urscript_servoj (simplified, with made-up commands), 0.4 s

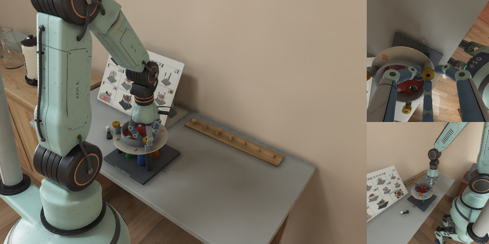R joints -8 0 139 -2 34 -167, 284 40 161, 0 0 -100, -100 8 0, 31, tips 0 -24 147, 21 12 146, -20 12 147. Torso joints 280. Base. Camera -310 -558 847, 64 48 -59, 61 -79 1
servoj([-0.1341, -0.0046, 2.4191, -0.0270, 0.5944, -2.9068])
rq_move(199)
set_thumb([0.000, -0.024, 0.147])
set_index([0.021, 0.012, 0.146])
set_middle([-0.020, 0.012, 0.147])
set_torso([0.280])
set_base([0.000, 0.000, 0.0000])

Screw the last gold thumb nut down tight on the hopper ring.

servoj([-0.1341, -0.0057, 2.4199, -0.0271, 0.5950, -2.8229])
rq_move(218)
set_thumb([0.000, -0.019, 0.147])
set_index([0.015, 0.008, 0.147])
set_middle([-0.016, 0.009, 0.146])
set_base([0.000, 0.000, -0.0001])
